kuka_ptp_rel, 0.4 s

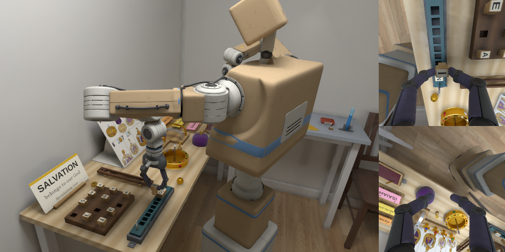R joints 118 41 -121 125 -68 10 30, 323 -281 219, 0 0 -100, -77 63 0, 34, tips 0 -26 146, 0 25 147. L joints 90 47 -117 134 -70 -19 16, 246 290 102, 0 1 -100, 93 38 1, 19, tips 0 19 145, 0 -17 146. Torso joints 622. Base. Camera -356 808 725, 59 -69 -42, -75 -66 4

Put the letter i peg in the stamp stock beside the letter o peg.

R: PTP_REL {A1 0.14, A2 0.06, A3 0.04, A4 0.07, A5 -0.06, A6 0.12, A7 0.01}
R: GRIP(33.8)
L: PTP_REL {A1 -1.68, A2 -2.11, A3 -0.36, A4 0.16, A5 0.37, A6 -2.03, A7 2.07}
L: GRIP(4.5)
SET_torso({t1 -0.8})
